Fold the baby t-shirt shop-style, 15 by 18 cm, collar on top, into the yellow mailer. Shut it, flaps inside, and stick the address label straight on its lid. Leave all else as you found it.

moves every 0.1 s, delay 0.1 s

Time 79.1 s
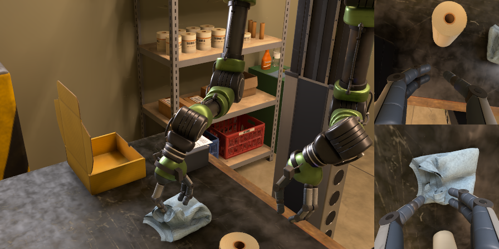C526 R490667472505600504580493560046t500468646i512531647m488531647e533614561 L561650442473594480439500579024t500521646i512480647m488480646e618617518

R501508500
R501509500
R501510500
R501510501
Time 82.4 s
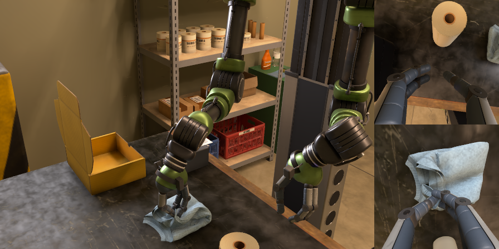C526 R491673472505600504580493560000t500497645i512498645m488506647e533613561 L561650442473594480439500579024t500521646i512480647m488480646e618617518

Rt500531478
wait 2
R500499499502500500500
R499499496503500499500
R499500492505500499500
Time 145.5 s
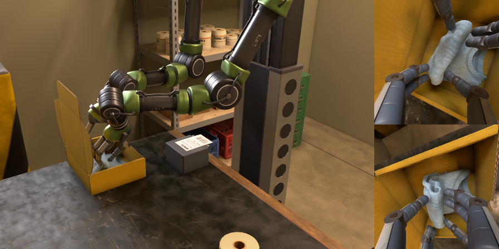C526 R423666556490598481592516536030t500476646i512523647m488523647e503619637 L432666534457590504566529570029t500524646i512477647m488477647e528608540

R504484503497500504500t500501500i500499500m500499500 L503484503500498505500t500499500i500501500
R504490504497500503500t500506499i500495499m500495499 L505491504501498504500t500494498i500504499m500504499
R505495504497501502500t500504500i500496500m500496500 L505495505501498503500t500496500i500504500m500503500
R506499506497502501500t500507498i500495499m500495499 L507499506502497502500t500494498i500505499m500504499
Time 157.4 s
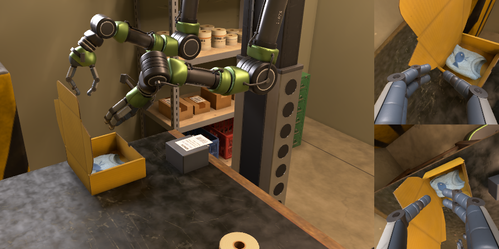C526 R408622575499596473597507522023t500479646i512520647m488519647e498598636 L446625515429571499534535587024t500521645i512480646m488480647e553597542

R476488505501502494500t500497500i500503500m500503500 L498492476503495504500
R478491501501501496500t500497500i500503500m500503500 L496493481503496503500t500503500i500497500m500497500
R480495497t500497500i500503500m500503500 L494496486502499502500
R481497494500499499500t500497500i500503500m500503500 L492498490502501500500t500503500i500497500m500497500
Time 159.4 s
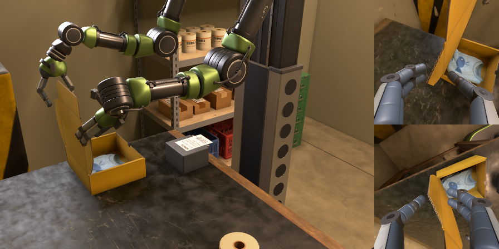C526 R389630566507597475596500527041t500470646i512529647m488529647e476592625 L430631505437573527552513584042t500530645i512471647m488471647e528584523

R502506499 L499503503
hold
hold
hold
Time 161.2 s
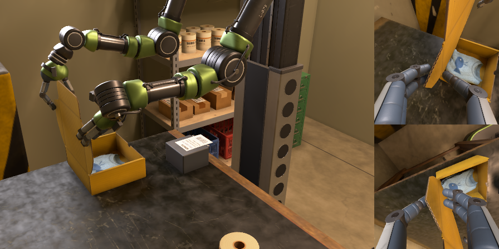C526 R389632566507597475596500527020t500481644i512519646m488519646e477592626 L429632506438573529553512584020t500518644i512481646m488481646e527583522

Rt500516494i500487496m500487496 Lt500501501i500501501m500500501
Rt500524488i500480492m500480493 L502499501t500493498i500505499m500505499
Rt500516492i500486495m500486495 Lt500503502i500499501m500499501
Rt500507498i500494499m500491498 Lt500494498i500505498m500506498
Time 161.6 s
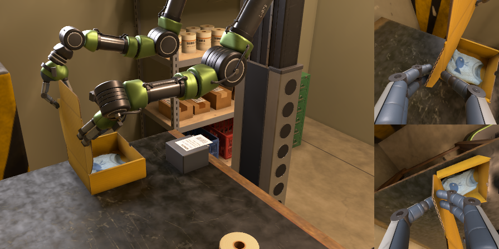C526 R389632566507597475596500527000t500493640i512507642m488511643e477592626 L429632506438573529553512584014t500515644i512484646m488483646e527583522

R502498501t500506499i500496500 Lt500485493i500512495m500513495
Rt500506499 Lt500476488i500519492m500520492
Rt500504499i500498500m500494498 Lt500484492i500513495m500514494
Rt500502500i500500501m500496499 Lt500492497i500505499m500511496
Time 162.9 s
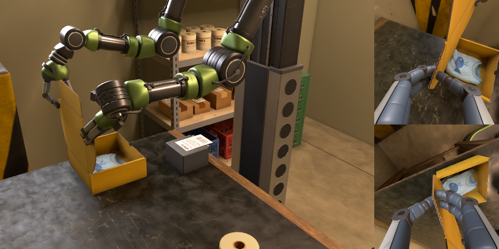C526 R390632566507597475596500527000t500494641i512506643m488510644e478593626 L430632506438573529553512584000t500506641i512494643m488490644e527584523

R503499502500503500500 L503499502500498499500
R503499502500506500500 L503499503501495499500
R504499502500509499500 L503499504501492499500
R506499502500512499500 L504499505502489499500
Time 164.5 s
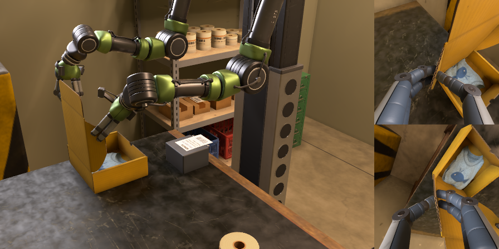C526 R397632567496596473595495470000t500493642i512506644m488508644e485595626 L434632512432573500505504600000t500506641i512494643m488490644e546595537

R503500498i500481490m500482490
hold
R502500498500500500500 L499500502501500500500
hold
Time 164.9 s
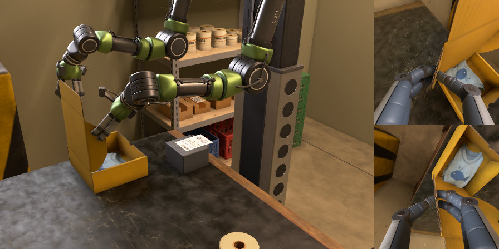C526 R397632567496596473594494465000t500493642i512506644m488507644e485595626 L434632513432573497500504600000t500506641i512494643m488490644e547595539

hold
R503500498499500500500t500520488i500483491m500483491 Lt500483491i500516491m500520490
R503500498499501500500t500518491i500485493m500486493 L499500503500499501500t500486494i500514493m500518492
R504500498499504499500t500515492i500487494m500487494 L499500504501496501500t500488495i500513494m500516493
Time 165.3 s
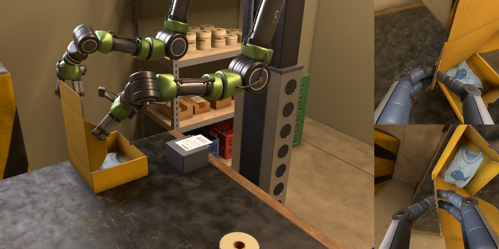C526 R397632567496596473593494465000t500493642i512506644m488507644e485595626 L434632513432574497500504600000t500506641i512494643m488490644e547595538

R504500497499506499500t500514493i500488494m500489494 L499500505501494500500t500489496i500512495m500515494
R505500497499509499500t500513494i500489495m500490495 L499500506502492500500t500490495i500511494m500514494
R506500496499511498500 L499501507502490500500t500491496i500511495
R507500495499514498500t500512495m500491496 L499501508503488501500m500513495
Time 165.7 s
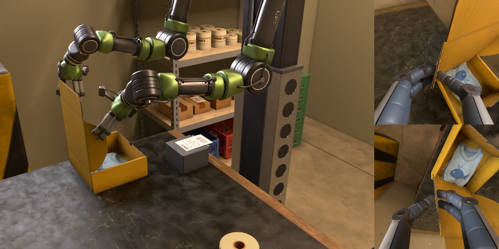C526 R398632567494596472590493457000t500492642i512506644m488507644e485595626 L433632514433574493493502600000t500506642i512493644m488490644e549596540

R507500495499516497500i500490495 L499501509503486501500t500492497i500511495
R507500494498517497500m500492496 L498501509503484501500m500512495
R507500494498518497500 L497501509503483501500i500510495
R507501494498518498500m500493496 L496501509503483501500
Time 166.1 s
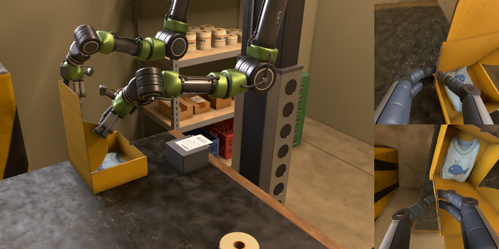C526 R400632566492596472580490441000t500492642i512507644m488507644e485594624 L433632516434573484476499597000t500507642i512493644m488491644e552597543

R507501494498519498500m500493497 L496501509503483501500m500511496
R507501493498519498500 L496501508503484501500
R507500493498519497500 L496501508503484502500
R506500493498518497500 L495501508503483502500
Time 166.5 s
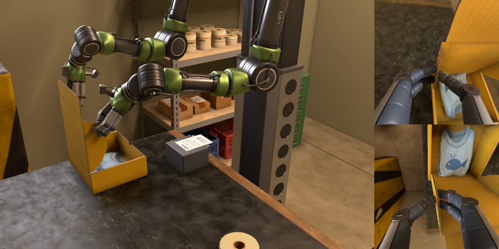C526 R401632564488595472565487425000t500492642i512507644m488507644e484594622 L432632518437574474457495590000t500507643i512493644m488491644e555597546

R506500492497518498500 L495501508503483502500
R505500492497518498500 L494501507503483502500
R505500492497519498500 L495501507503483502500
R505500492498519498500 L494501507502483502500m500509496
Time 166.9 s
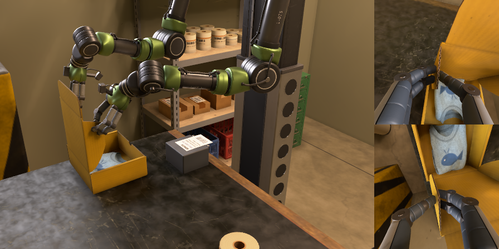C526 R403632562484595472547483414000t500492642i512507644m488507644e483593620 L430632520442573465441491580000t500507643i512493644m488492644e557598547

R504500492498519498500 L494501506502483502500
R504500491497518499500 L493501506502484502500
R504500491497517499500 L494501506502484502500
R503500492497516499500 L494501505501485502500
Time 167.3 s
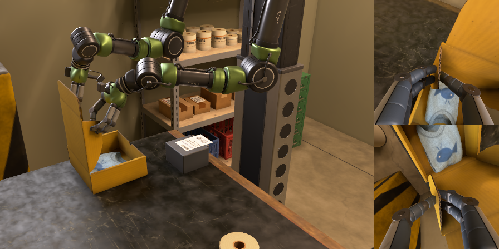C526 R403632559479594474527480406000t500492642i512507644m488507644e481591617 L429632522448573456426488567000t500507643i512493644m488492644e556598549

R503500493498514499500 L494501504501487502500
R502500493498512499500 L495501504501489502500
R503500494499509499500 L496501503501491502500
R503500495499507499500 Lt500490495m500508497
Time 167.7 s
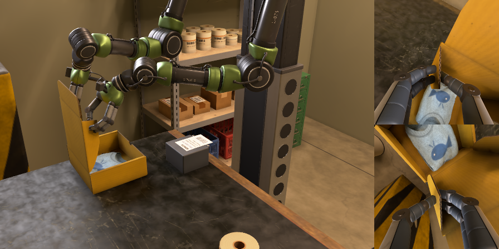C526 R404632558476594475511477403000t500492642i512508644m488507644e480590614 L427632523454573450417485554000t500508643i512493644m488492644e554597549

R502500496499504500500 L498501502500496501500
R502500497499502500500
Rt500511495i500488494m500494497 L499501501
hold
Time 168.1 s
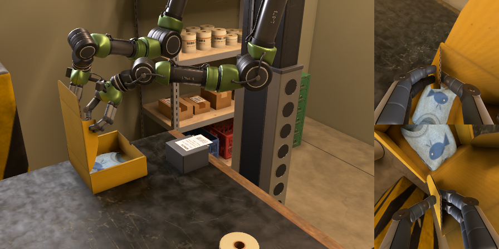C526 R404632557474594476505477403000t500492642i512508645m488507644e479590614 L426632523456573447415484550000t500508643i512492644m488492644e553597550

hold
R502500499500498500500t500506498i500494498m500497499 L501501500500502500500t500495498i500506498m500504499
R502500499500496500500t500501500i500499500m500499500 L501501500500503499500t500499500i500501500m500501500
R502500501501493500500t500498500i500501500m500502500 L503501499499506498500t500502500i500499500m500499500
R501501502502490499500t500500499m500500499 L504501498499508498500t500500499
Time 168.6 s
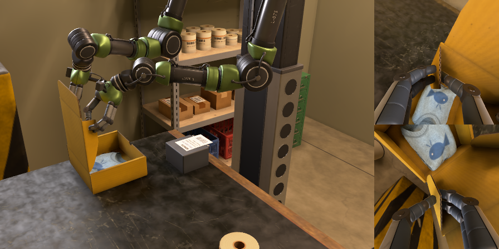C526 R404632557474594476506477403000t500492643i512509645m488507645e479590614 L426632523455573448416484551000t500508644i512492644m488491645e553597550

R501501504502488500500t500499499i500501499m500501499 L505501497498510498500t500501500i500499500m500499500
R500500504502487500500t500501500 L505500497499511498500t500500499i500500499
R501499505502486500500t500493501i500508500m500509501 L505500497498511497500t500508501i500492501m500493500
R500499505502486500500t500491502i500507501 L505499498498511497500t500507501
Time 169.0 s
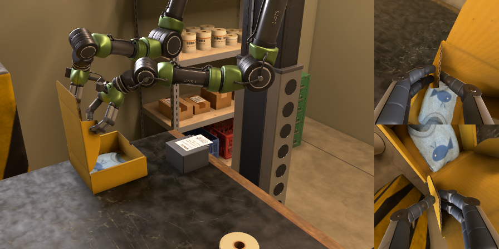C526 R404632558478594475518479404002t500489643i512509644m488508644e480591615 L428632522452573452421487560003t500509643i512490644m488489645e554597549

R500500505502487501500t500486502i500510502m500511502 L505499497498511498500t500511502i500488502m500489501
R499500505502488501500t500488502 L505499498499511498500i500494501m500491501
R499499504502491501500t500489501i500506501m500506501 L504500497499508499500t500507501i500495501m500491501
R500499503502493501500t500493501 L502499498499506499500m500494501
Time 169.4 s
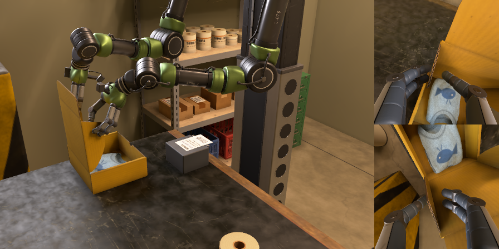C526 R403632560481595474533481407026t500475645i512519646m488519646e481591617 L429632521448574457429491570024t500520645i512480646m488477646e556598548

hold
Rt500499500 L501499500
Rt500502500i500501500 Lm500501500
Rt500503500 Lm500503500
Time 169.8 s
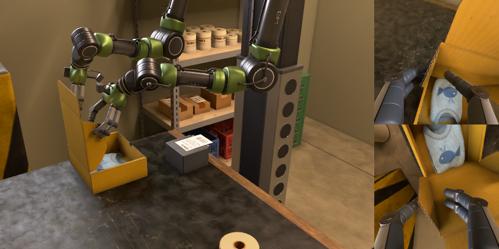C526 R403632560482595475539483409036t500469646i512522646m488522646e482592617 L429632521447574459433492574032t500523645i512478646m488471647e556598548

Rt500504500 Lm500504499
Rt500505500 Lm500505499
Rt500505499 Lm500506499
Rt500505499
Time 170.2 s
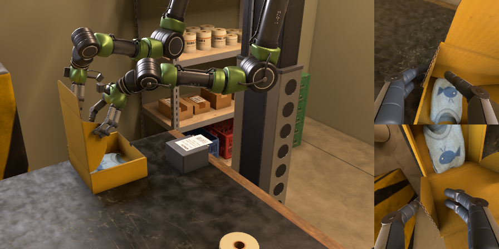C526 R403632560482595475539483409033t500472646i512523646m488522646e482592617 L429633521447574459433492574031t500524645i512478646m488473647e556598548

Rt500505499 Lm500505499
Lm500505499
hold
hold
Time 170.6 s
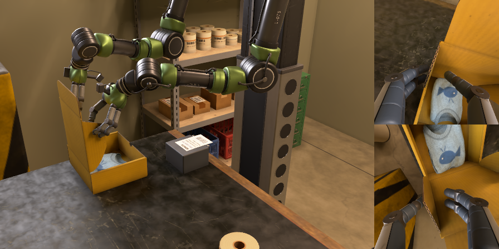C526 R403632560482595475539483409030t500475646i512523646m488522646e482592617 L429633521447574459433492574030t500524645i512478646m488476646e556598548

Lm500504500
hold
hold
hold
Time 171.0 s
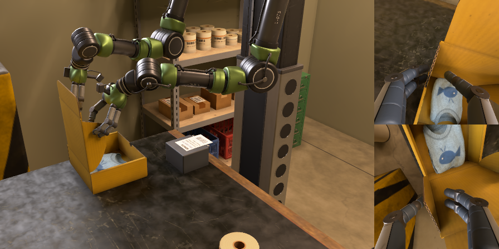C526 R403632560482595475539483409030t500475646i512523646m488522646e482592617 L429633521447574459433492574029t500524645i512478646m488477647e556598548

hold
hold
hold
Lm500502499
hold
hold
hold
hold
Lm500501499
hold
hold
hold
hold
hold
Lm500502500
hold
hold
hold
hold
hold
hold
Rt500501500
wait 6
Lm500501500
hold
Rt500498499i500503500m500504500 Lt500503500i500497500m500498500
Rt500497499 Lm500498500
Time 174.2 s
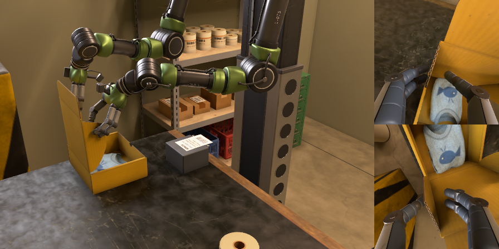C526 R403632560482595475539483409030t500475646i512523646m488522646e482592617 L429633521447574459433492574030t500524645i512477646m488476647e556598548

hold
Rt500498500 Lm500499499
Rt500496500i500503500m500503500 Lt500504500i500496500m500497499
Rt500496500 Lm500496499
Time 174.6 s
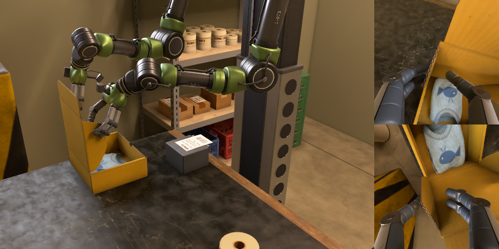C526 R403632560482595475539483409037t500472645i512526647m488526646e482592617 L429632521447574459433492574036t500527645i512475646m488473647e556598548

Lm500497500
Lt500501500
Rt500496500i500503500m500503500 Lt500503500i500497500m500497500
Rt500496501i500503500 Lm500497500
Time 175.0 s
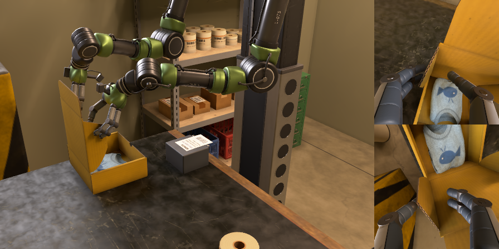C526 R403632560482595475539483409044t500468645i512528647m488528646e482592617 L429633521447574459433492574043t500530645i512471646m488469646e556598548

Rt500494501i500505500m500505500 Lt500505500i500495500m500495500
Rt500498500i500504500 Lm500496500
hold
Rt500501500 Lm500501500
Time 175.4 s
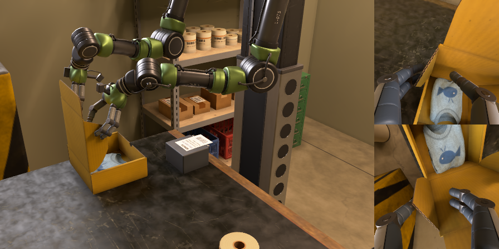C526 R403632560482595475539483409053t500463646i512533647m488533646e482592617 L429632521447574459433492574052t500535645i512467646m488464646e556598548

Rt500498500i500504500m500504500 Lt500503500i500497500m500499500
hold
hold
hold
hold
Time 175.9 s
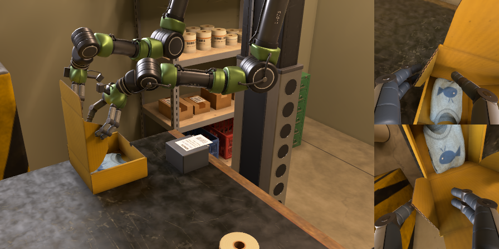C526 R403632560482595475539483409058t500461645i512537647m488536646e482592617 L429632521447574459433492574057t500537645i512464646m488462646e556598548

hold
R501499501500500499500t500501500i500499500 L501499501t500499500i500501500m500501500
Rt500504500i500497500m500497500 L501499502501501500500t500495500i500503500m500504500
R502500502t500508499i500494500m500494500 L501499503502501499500t500492499i500506500m500506500
R502500502500500499500t500507499 Li500505500
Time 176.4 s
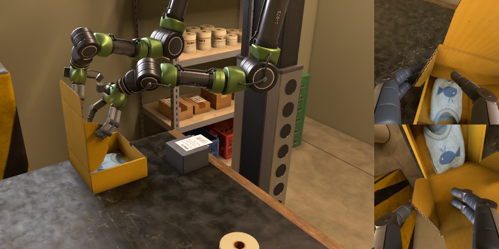C526 R403632560483595475539483409056t500463645i512535647m488536646e481592617 L429633521446574460433492574053t500535645i512465646m488463646e556598548

R502500502500500498500t500508498i500495499m500495499 L501499503502501499500t500494499i500505499m500506499
R502499502t500503500i500498500m500499500 Lt500499500i500501500m500503500
R502499501501500498500t500503499i500498499m500498499 L502499503502501500500t500498500i500502500m500504500
R502499501t500500501i500501500m500501500 L502499503t500502501i500499501m500500501
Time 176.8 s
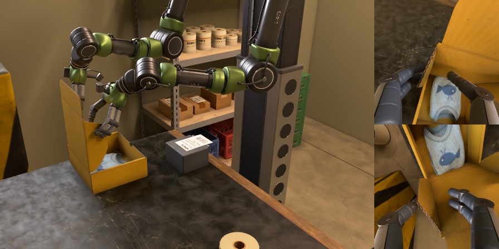C526 R404633561485596475538482409045t500469644i512530646m488531646e481592617 L429633522447576462434491574044t500529644i512470646m488467646e555598548

R502500501501500499500t500502500i500499500m500498500 L502499503502501499500t500498500i500502500m500502499
R503500502t500499500i500501500m500501500 L501499503t500495499i500504499m500505499
R502500502501500499500t500502499i500499500m500499500 L501499503502501499500t500492499i500506499m500507499
R502500502501500498500t500500499i500501500m500501500 Lt500496500i500503500m500505500
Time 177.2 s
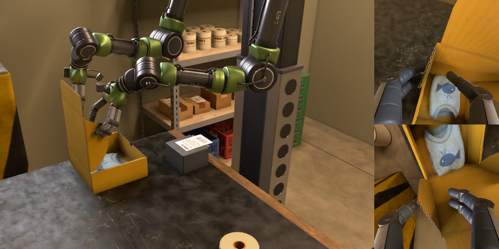C526 R404633561486596476538483409044t500469645i512530646m488530646e481591617 L430633523447577464434490575039t500526644i512472646m488468646e555598548

R502500502t500503500i500499500m500499500 L501499502502501500500t500497499i500503500m500505499
R502500502500500498500t500500501i500501500m500501500 L501499502t500501500i500499500m500502499
Rt500502500i500499500m500499500 L501499503502501499500t500499500i500501500m500504499
R502500502500499498500t500499500i500501500m500501500 L502499503t500501501i500499500m500501500
